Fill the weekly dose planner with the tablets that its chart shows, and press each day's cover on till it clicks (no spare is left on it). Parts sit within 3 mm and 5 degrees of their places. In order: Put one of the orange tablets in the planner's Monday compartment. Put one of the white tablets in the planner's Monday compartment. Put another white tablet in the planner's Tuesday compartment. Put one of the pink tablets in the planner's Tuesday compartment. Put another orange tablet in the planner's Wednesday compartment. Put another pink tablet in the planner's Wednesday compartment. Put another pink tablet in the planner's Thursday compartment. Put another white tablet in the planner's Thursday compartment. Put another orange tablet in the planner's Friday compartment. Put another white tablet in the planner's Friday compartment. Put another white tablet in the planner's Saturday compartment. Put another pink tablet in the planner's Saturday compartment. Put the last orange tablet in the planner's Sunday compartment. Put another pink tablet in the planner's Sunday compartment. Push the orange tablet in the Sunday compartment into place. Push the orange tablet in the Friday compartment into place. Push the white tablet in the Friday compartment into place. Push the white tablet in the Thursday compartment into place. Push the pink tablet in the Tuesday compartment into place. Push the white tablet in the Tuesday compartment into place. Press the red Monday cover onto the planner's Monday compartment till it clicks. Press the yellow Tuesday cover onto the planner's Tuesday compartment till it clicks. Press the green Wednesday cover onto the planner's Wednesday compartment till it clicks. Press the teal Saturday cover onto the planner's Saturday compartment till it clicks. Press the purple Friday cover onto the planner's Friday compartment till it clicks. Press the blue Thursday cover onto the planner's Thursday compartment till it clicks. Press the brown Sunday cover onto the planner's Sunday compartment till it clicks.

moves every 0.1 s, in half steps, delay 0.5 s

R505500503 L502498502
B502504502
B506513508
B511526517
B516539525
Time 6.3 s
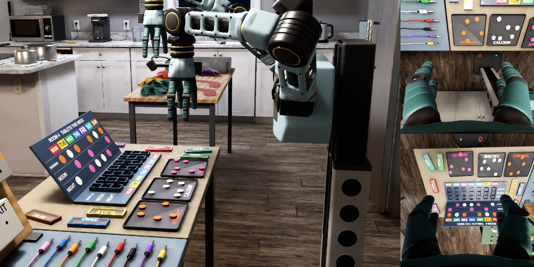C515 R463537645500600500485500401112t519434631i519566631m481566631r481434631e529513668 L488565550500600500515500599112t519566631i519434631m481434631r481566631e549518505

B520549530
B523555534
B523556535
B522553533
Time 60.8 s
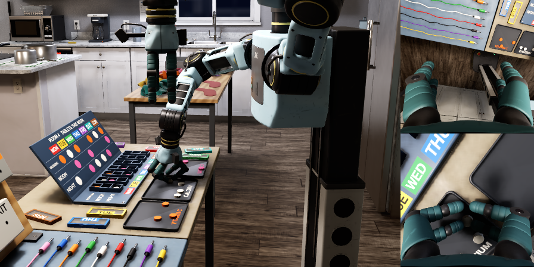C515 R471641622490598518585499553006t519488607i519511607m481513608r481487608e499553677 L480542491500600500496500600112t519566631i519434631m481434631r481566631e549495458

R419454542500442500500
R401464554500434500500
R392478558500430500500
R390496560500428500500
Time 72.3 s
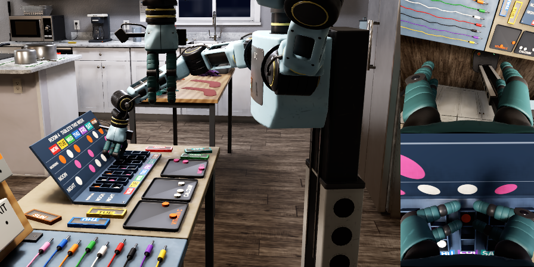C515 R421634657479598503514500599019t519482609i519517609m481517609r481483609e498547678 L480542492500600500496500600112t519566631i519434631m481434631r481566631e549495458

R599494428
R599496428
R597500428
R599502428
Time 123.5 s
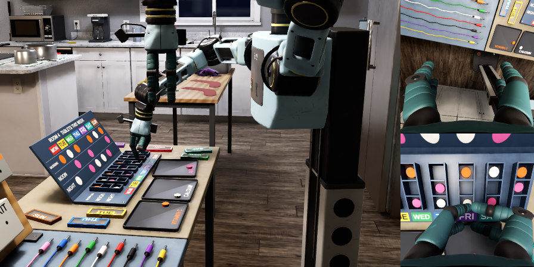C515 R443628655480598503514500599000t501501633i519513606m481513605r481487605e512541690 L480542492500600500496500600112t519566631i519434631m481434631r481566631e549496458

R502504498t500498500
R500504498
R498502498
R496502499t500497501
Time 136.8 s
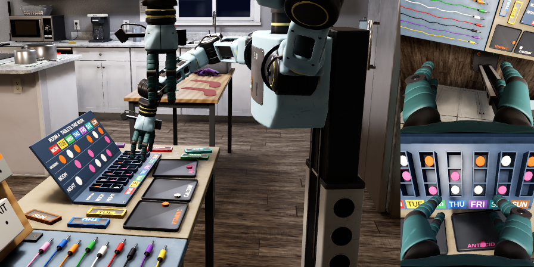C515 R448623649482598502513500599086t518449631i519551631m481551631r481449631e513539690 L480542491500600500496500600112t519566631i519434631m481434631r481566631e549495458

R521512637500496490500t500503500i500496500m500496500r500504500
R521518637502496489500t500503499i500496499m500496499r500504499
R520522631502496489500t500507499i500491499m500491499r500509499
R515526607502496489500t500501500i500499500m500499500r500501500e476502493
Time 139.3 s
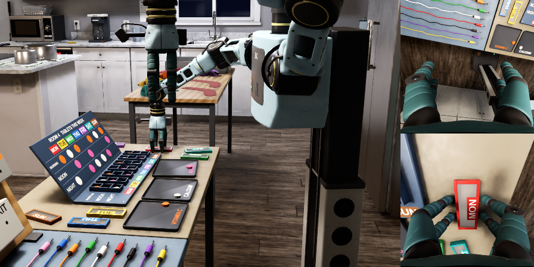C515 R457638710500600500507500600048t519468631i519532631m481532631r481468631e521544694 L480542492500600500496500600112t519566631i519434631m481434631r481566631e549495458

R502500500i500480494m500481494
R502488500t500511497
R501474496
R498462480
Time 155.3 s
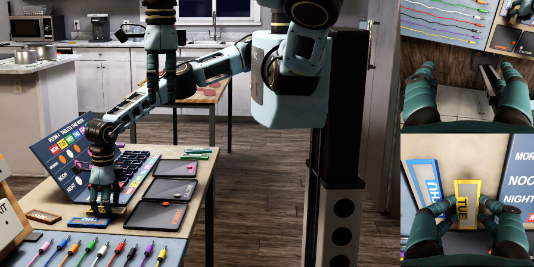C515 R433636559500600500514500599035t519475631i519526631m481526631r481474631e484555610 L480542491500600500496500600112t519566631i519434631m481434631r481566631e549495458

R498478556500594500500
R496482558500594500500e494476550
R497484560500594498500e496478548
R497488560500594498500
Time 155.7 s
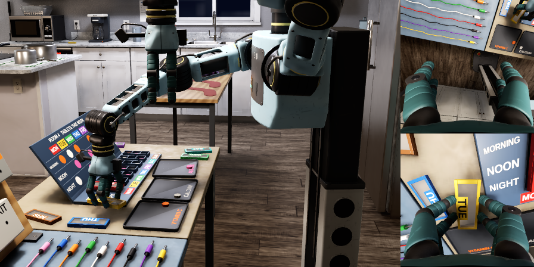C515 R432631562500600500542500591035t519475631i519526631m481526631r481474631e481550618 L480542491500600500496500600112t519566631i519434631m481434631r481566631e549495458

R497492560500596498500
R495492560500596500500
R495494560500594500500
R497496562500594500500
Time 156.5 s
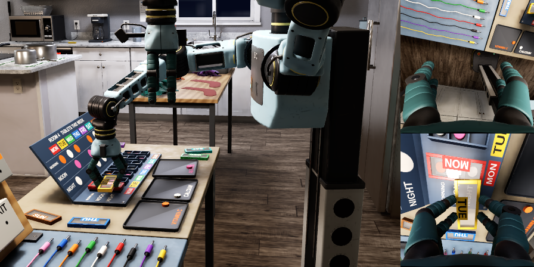C515 R430625583500600500600500492035t519475631i519526631m481526631r481474631e479543637 L480542491500600500496500600112t519566631i519434631m481434631r481566631e549495458

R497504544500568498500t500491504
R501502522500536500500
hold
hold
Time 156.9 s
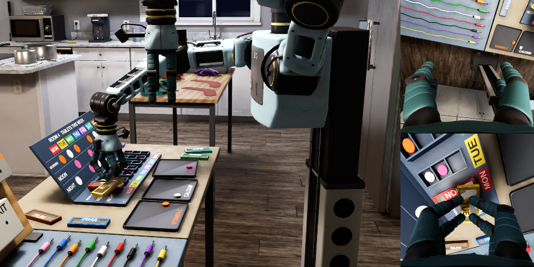C515 R429625594499600500580500440005t519487628i519508625m481509626r481491626e480541645 L480542491500600500496500600112t519566631i519434631m481434631r481566631e549495458

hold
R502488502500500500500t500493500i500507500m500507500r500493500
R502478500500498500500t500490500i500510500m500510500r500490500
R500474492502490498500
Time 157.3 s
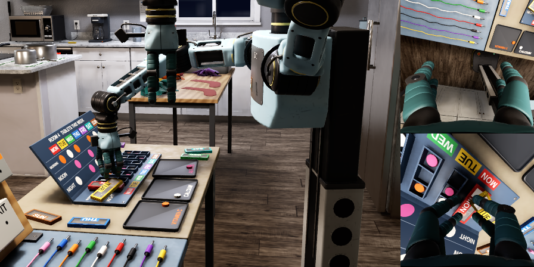C515 R429625601500600500548500412019t519482631i519517630m481517630r481483630e481541650 L480542491500600500496500600112t519566631i519434631m481434631r481566631e549495458

R500480480505476493500
R499490459510460488500
R498498445513446483500
R496506435517438482500
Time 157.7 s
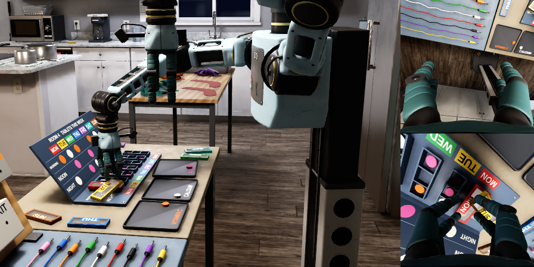C515 R429625601500600500546500411027t519478631i519521631m481521631r481479631e481541650 L480542491500600500496500600112t519566631i519434631m481434631r481566631e549495458

R499510437519436486500t500498500i500502500m500502500r500498500
R501514447522444497500
R504514460522454508500r500498500
R504510479517472511500
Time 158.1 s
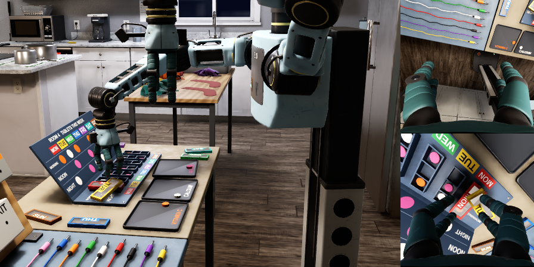C515 R428622598503600502556500417043t519470631i519530631m481530631r481470631e480540645 L480542492500600500496500600112t519566631i519434631m481434631r481566631e549495458

hold
hold
hold
hold
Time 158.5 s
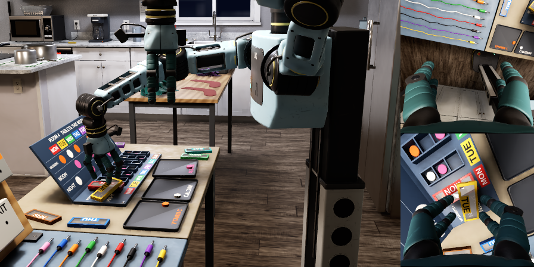C515 R428623588509598516582501443046t519469631i519531631m481531631r481469631e479545626 L480542491500600500496500600112t519566631i519434631m481434631r481566631e549495458

hold
hold
hold
R505500505
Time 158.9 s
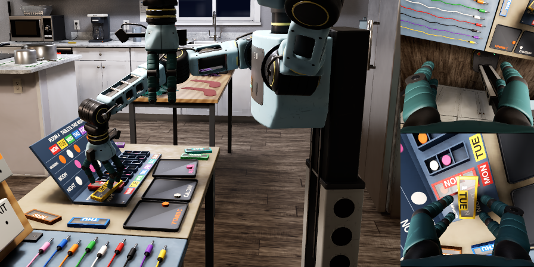C515 R428625585503597524589509454047t519468631i519531631m481531631r481468631e480545621 L480542491500600500496500600112t519566631i519434631m481434631r481566631e549495458

hold
hold
R502498502
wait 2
R501516506502500500500
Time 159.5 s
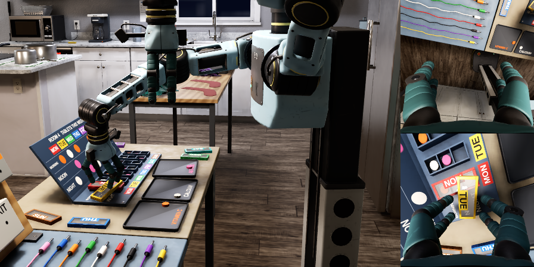C515 R428625585502597524588509454047t519468631i519531631m481531631r481468631e480545621 L480542491500600500496500600112t519566631i519434631m481434631r481566631e549495458

R502532510504502499500
R503540512
R504534511t500506500i500494500m500494500r500506500
R504522507t500502500i500498500m500498500r500502500
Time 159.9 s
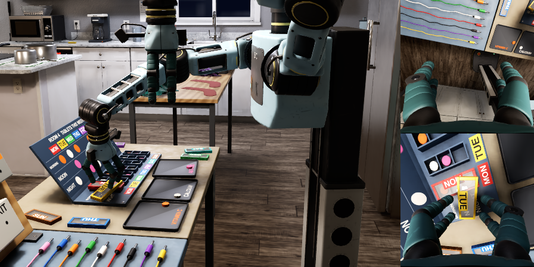C515 R428625585502597524588509454047t519468631i519531631m481531631r481468631e480545621 L480542491500600500496500600112t519566631i519434631m481434631r481566631e549495458

Rt500506499i500491499m500491499r500509499
Rt500505500i500495500m500495500r500505500
Rt500502500i500499500m500499500r500501500
Rt500504499i500492498m500493498r500507498
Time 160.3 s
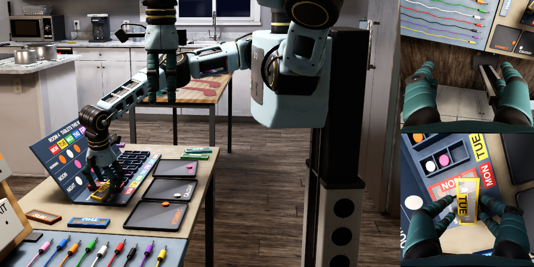C515 R428630586503597525588509453047t519469631i519531631m481531631r481468631e480548619 L480542491500600500496500600112t519566631i519434631m481434631r481566631e549495458

Rt500509497i500484495m500485496r500515496
Rt500513496i500479493m500479494r500520494
R503496503500500498500m500480494
R501484504494502491500
R499472506490508484500
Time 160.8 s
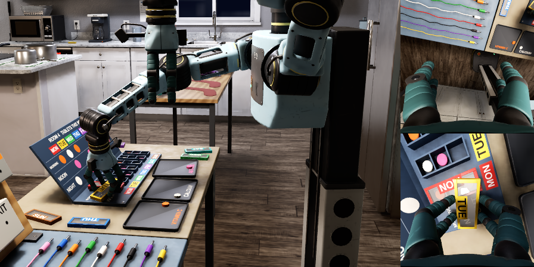C515 R428632587503597525588509453037t519473631i519527631m481527631r481473631e481550619 L480542491500600500496500600112t519566631i519434631m481434631r481566631e549495458

R501468512489518486500
R502474520491530496500
R502478538491550504500
R501480553490566508500
R501484563488576511500
R502488567490578512500
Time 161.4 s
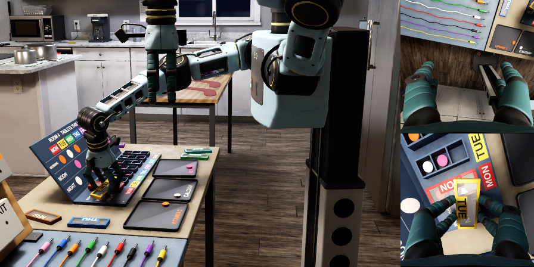C515 R428630587508597523588504452035t519474630i519526631m481526631r481474631e481550618 L480542491500600500496500600112t519566631i519434631m481434631r481566631e549495458

R504494565491578514500
R504500565493580514500
R503506563495580515500
R503512561497578513500
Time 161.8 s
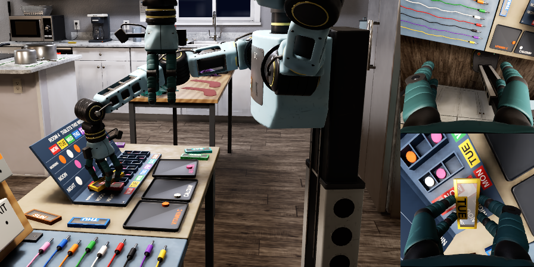C515 R428626591513598516576501435035t519474630i519526631m481526631r481474631e479547627 L480542491500600500496500600112t519566631i519434631m481434631r481566631e549495458

R503514551499566513500
R504516536500550508500e510492528
R502520520499530506500
R502522510
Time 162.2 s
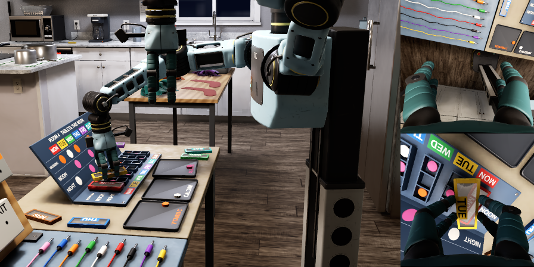C515 R428625603508600503533501405035t519474630i519526631m481526631r481474631e480543645 L480542491500600500496500600112t519566631i519434631m481434631r481566631e549495458

R503516503
hold
hold
hold
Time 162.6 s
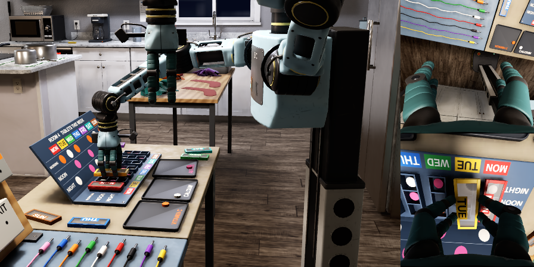C515 R428627612501600500492500400035t519474630i519526631m481526631r481474631e483542655 L480542492500600500496500600112t519566631i519434631m481434631r481566631e549495458

R502502500t500514496i500477492m500477492r500523492
R500506498502498500500t500519494i500470488m500470488r500530488
R500510498t500520493i500469487m500469487r500531487
R500512500i500468487
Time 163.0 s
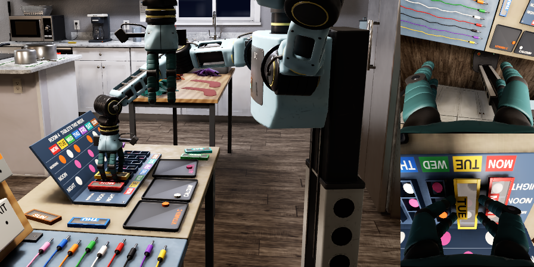C515 R428630613500600500485500401035t519474630i519526631m481526631r481474631e483542655 L480542491500600500496500600112t519566631i519434631m481434631r481566631e549495458

R502514502
R502516502m500468486
R502520502
R502520500
R502526502
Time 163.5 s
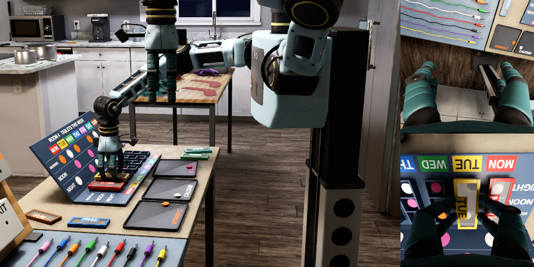C515 R428631612500600501486501401035t519475630i519526631m481525631r481475631e483543654 L480542491500600500496500600112t519566631i519434631m481434631r481566631e549495458

R502532502500500500500
hold
R502526502
R500512502m500470487
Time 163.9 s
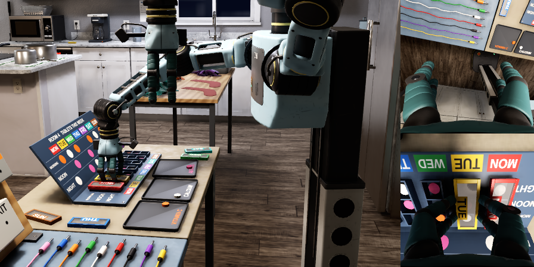C515 R428633612500600501486501401035t519475630i519525631m481525631r481474630e483544653 L480542491500600500496500600112t519566631i519434631m481434631r481566631e549495458

R500496502
R500494502
hold
R502496502
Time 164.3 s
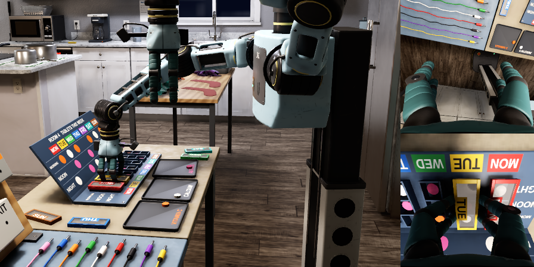C515 R428634612499600501486500401034t519474630i519525630m481524630r481474630e483545652 L481542491500600500496500600112t519566631i519434631m481434631r481566631e548495458

hold
hold
Rt500516496i500476492m500477492r500524492
Rt500505499i500492498m500492498r500509498
